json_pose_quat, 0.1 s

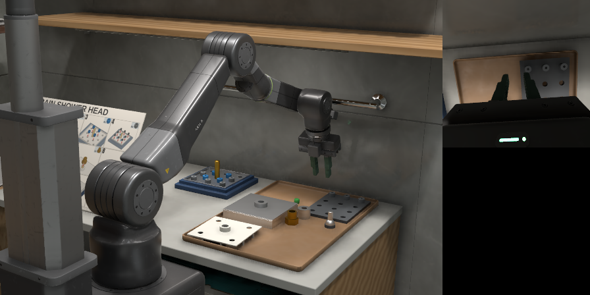R 811 -95 87, 30 1 -95, 2 -100 0, 28. Base. Camera -892 -849 677, 81 52 -27, 55 -84 1
{"arm": {"position": [0.811, -0.095, 0.087], "rotation": [0.002, -0.988, -0.011, -0.153], "gripper": 0.028}, "base": [0.000, 0.000, 0.000]}

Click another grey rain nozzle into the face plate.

{"arm": {"position": [0.819, -0.144, 0.072], "rotation": [0.000, -0.988, -0.011, -0.153]}}
